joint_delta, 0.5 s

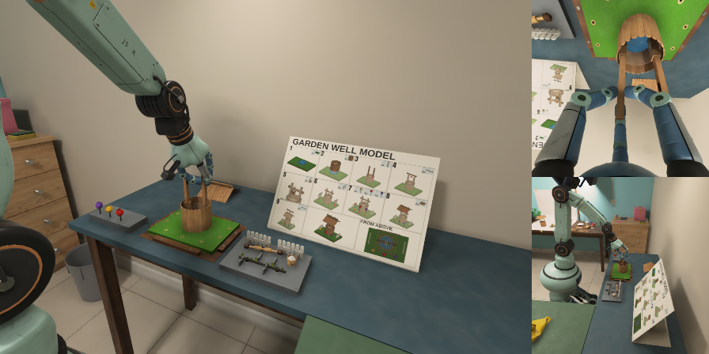R joints 2 -8 130 -6 18 -55, 417 -20 173, 48 -5 -87, 46 86 20, 17, tips 0 -12 147, 11 8 146, -21 12 147. Torso joints 184. Base. Camera -148 -398 454, 87 31 -37, 35 -94 4

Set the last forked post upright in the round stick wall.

R500515508492477508485t500503499i496496497m500500500 B500500500
